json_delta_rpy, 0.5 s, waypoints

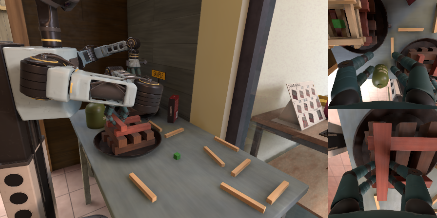R 269 46 981, 0 0 -100, 96 29 0, 21, tips 19 -19 130, 19 18 131, -19 18 131, -19 -19 131. L 400 361 1116, 0 0 -100, 24 -97 0, 37, tips 19 27 130, 19 -26 131, -19 -27 131, -19 27 131. Base. Camera 219 -776 1321, 31 90 -32, 95 -31 5

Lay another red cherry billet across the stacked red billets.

{"right": {"position": {"x": 0.0, "y": -0.2, "z": -1.3}, "grip": 0.26, "thumb": {"thumb_x": 0.0, "thumb_y": -4.9, "thumb_z": 0.2}, "index": {"index_x": 0.0, "index_y": 4.9, "index_z": 0.1}, "middle": {"middle_x": 0.0, "middle_y": 4.9, "middle_z": 0.2}, "ring": {"ring_x": 0.0, "ring_y": -5.0, "ring_z": 0.1}}, "left": {"position": {"x": 27.9, "y": -38.6, "z": -23.6}, "rotation": {"roll": -0.1, "pitch": 0.1, "yaw": 1.7}, "grip": 0.26, "thumb": {"thumb_x": 0.0, "thumb_y": -4.0, "thumb_z": 0.0}, "index": {"index_x": 0.0, "index_y": 5.4, "index_z": 0.0}, "middle": {"middle_x": 0.0, "middle_y": 6.0, "middle_z": -1.0}, "ring": {"ring_x": 0.0, "ring_y": -6.1, "ring_z": -1.0}}, "base": {"forward": 0.1, "left": -0.1, "turn_left": 0.0}}
